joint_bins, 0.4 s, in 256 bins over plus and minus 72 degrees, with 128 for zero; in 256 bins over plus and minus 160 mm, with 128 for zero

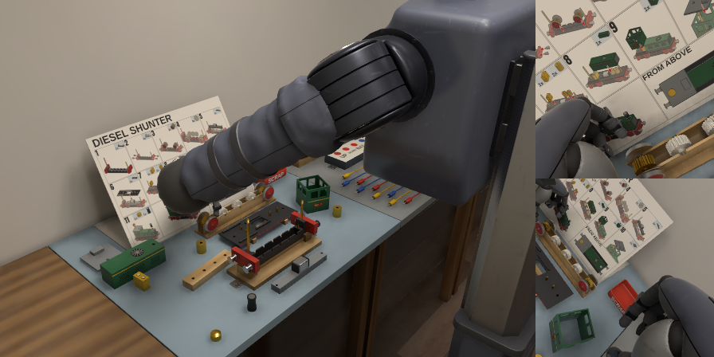R joints 28 81 -46 127 54 -48 32, 439 -301 260, 0 0 -100, 94 34 0, 14, tips 15 27 124, 15 68 126, 6 44 74, -10 40 66, -22 39 59. L joints 52 17 -82 72 22 -54 73, 603 24 81, 0 -11 -99, -100 2 0, 38, tips 15 -10 125, 15 -83 126, 7 -43 74, -10 -40 66, -22 -39 59. Torso joints 819. Base. Camera -257 766 774, 58 -66 -48, -75 -66 0

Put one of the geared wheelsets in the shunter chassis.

128 128 128 128 128 128 128 36 128 128 128 128 128 128 128 128 128 128 128 128 128 128 128 126 124 126 118 126 135 130 100 128 128 128 128 128 128 128 128 128 128 128 128 128 128 128 128 128 128 128
